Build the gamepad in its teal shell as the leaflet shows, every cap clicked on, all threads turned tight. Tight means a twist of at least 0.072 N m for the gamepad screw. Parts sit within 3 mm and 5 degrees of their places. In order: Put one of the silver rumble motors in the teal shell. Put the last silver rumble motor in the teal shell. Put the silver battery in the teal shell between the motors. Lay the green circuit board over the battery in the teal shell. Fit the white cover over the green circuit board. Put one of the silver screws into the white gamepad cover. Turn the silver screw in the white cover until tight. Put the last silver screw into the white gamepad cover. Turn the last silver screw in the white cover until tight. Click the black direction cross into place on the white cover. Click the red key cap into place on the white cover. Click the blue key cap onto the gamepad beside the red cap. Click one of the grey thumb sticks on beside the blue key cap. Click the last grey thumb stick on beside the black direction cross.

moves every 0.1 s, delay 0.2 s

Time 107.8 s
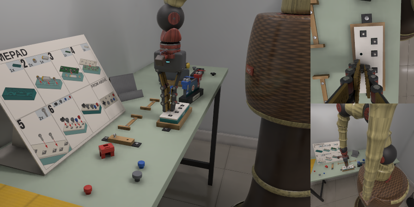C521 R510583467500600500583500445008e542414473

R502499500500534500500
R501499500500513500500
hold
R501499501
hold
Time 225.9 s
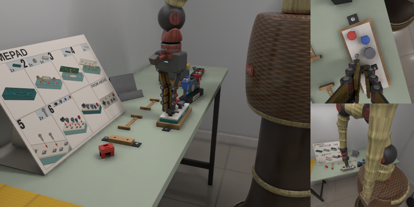C521 R510583467500600500576500436008e542414473

hold
R501500501
R501498501500500499510
R501498501500500499506
R501498501500500500500
hold
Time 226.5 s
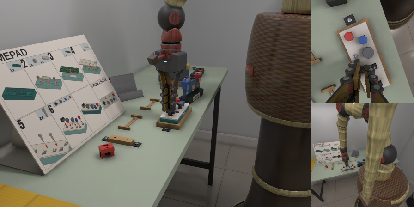C521 R510583467501600500575499434008e542414473

hold
hold
R501497501
R501488501
R500478503
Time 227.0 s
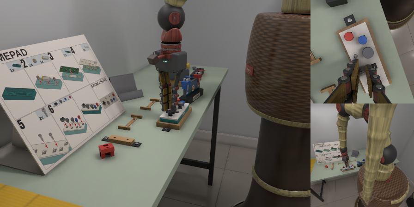C521 R510582467501600500575500434014e542414473

R498469513500496500500
R496466527500491500500
R492469544500487500500
R491476556500485500518
R490482563500484499500
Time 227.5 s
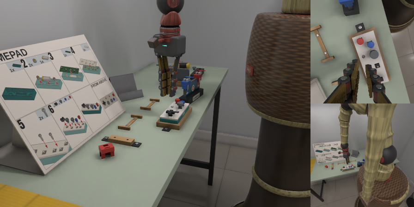C521 R509568477500600500582500443014e548402482

R491486565500484499500
R491488566501484500500
R493490566501483500500
R495493567501483500500
R497495567501484500500
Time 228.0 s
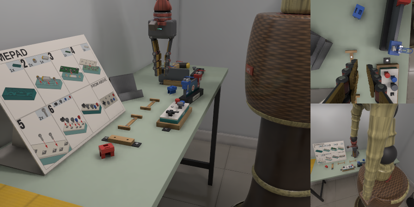C521 R504561511500600499595499470026e550398503

R500497567501484500500
R503498567501483500500
R506499567501483500500
R509499566501484501500
R513499565501484500500
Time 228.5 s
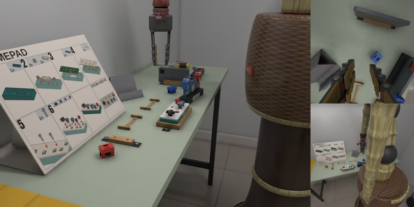C521 R505560546500600499600500499032e553400524

R517500564502484500500
R519499564502484500500
R523499562501484500500
R526500561501483500500
R529502560501483500500
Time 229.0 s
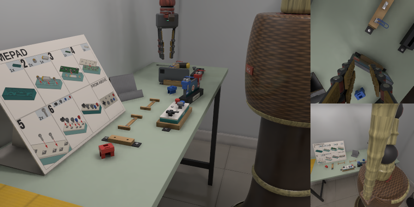C521 R514560581500600499596500528032e560404543

R531503559501484500500
R533504558501484500500
R535507556501484500500
R536509555502484500500
R537512553502484500500
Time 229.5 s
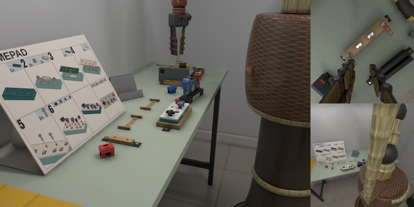C521 R531562612499600499583501555032e571410561

R537514551501484500500
R535517547501485500500
R530521540501486500500
R522523527501489499500
R514522516502492499500
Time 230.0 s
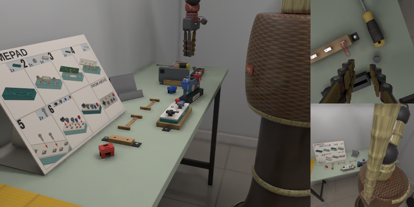C521 R550571637499600499565501576032e581422576

R506516506
R502510501501498500500
R501505499
R501503499
hold
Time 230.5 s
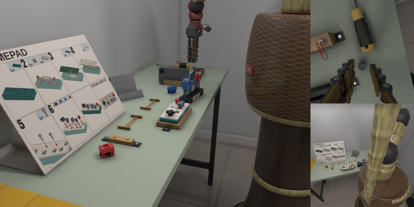C521 R553579642500600500558500581032e582430580

hold
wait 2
R501498498
R501499497
R501499497
R501498498
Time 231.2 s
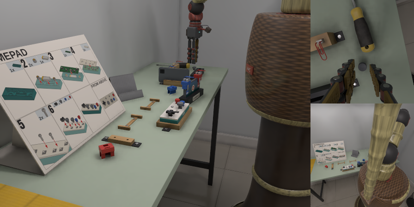C521 R553580641500600500558500581032e582430580

hold
hold
R504505498
R506512498
R505514498
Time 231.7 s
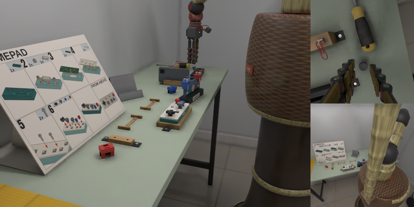C521 R554581641500600500559500581032e582430580

R502510499
R501507499
R501504498
R501501499
R501500499
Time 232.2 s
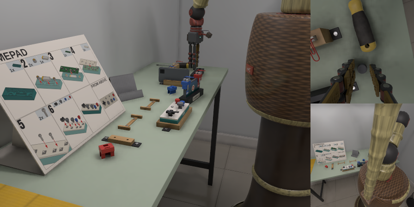C521 R555587641500600500559500581032e582435582

hold
hold
R501498499500500500468
hold
hold
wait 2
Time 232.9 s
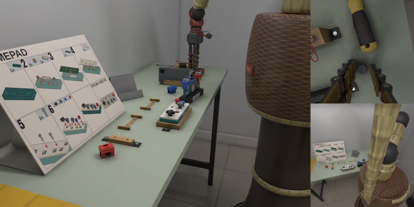C521 R555587641500600500559500581030e582435582

hold
hold
hold
hold
hold
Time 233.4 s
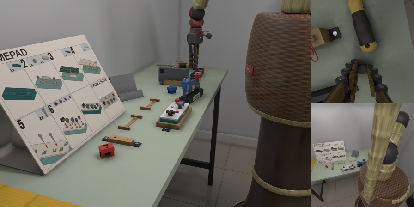C521 R555588641500600500559500581020e582435582

R501488499
R501477498
R499466493500496501500
R498461483500492500500
R495460469500488500500
R492462456500486500500
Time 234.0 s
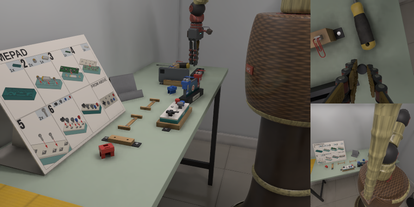C521 R554578639499600501555500583020e583424577

R490467447499485500500
R490472443499485499500
R490478441499485499500
R489481440499485500500
R489483439499485500500
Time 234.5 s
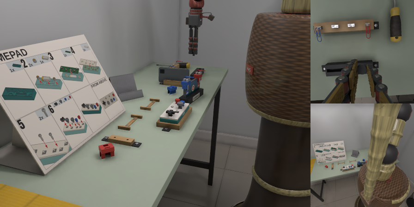C521 R549561614500600501533499595020e580404560

R489486438498485500500
R489488438498485500500
R489489438499485500500
R488490438499485500500
R488492437499484500500
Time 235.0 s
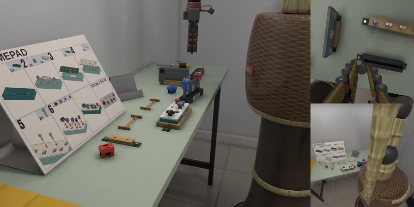C521 R542554582500600501506499600020e576392541

R489494437499484500500
R489495437499485501500
R488497437499485501500
R488498437498485500500
R488499437498485500500
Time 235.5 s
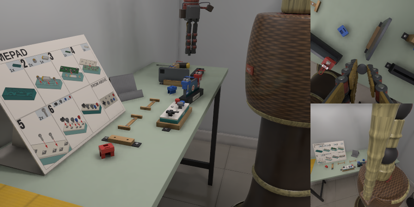C521 R534551550500600501478499598020e571386523

R488500437499485500500
R489502437499485501500
R489504437498485501500
R489506437498485500500
R488508438499485500500
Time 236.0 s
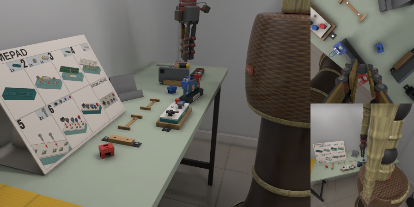C521 R527551517500600501453499588020e566386504

R488511438499484500500
R488514439498484500500
R489517440498485500500
R489520443498486501500
R490524450499486501500
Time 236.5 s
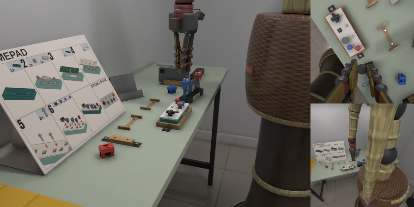C521 R520557485500600501430500571020e557392485

R492527460499488500500
R495527473498490500500
R497525485498492501500
R499518495
R501510499
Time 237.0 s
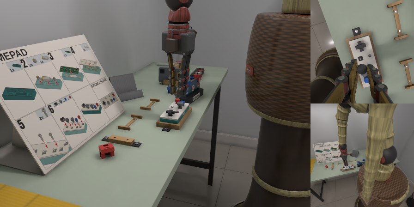C521 R515571463500600500416500555020e549404472

R501505501
R500503501
hold
hold
hold
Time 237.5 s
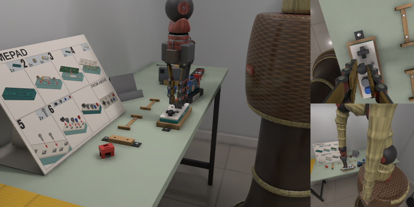C521 R515576462500600500415500553020e547407471

hold
hold
hold
R501499502
R501499503
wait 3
R502500501
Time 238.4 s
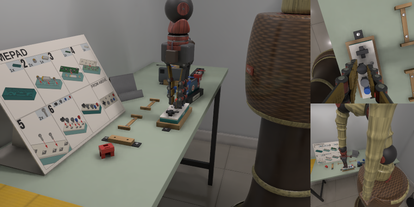C521 R515576463499600500415500553020e547407471

R503503502
R503504502
R502504502
R502503501
R502502501
R501500501
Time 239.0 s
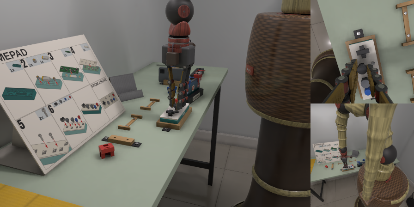C521 R515578463500600500415500553020e546409471

hold
hold
R501502501
R501506501
R501509501
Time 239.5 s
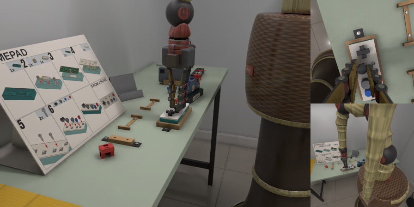C521 R515579463499600500415500553020e546410471

R501511501
R501511501
R501510501
R501506501
R501501501
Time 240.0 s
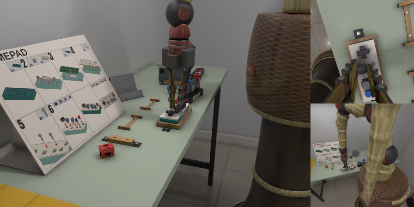C521 R516580463500600500415500553020e545411471

R501498501
R501496501
hold
hold
hold
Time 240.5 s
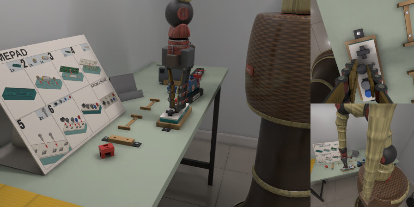C521 R515579463500600500415500553020e546410471

hold
R501499501
R501500501500500500510
R501500501500500500507
hold
hold
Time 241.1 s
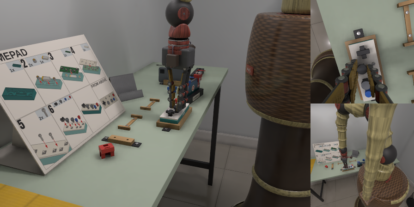C521 R515579463500600500415500553020e545410471

hold
hold
R501498501
R501491501
R501482501
R502472500
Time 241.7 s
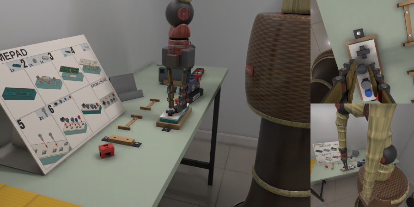C521 R516578463500600500415500553027e546409471

R504466500500500500533
R507459499
R511456497
R516459495
R520466494
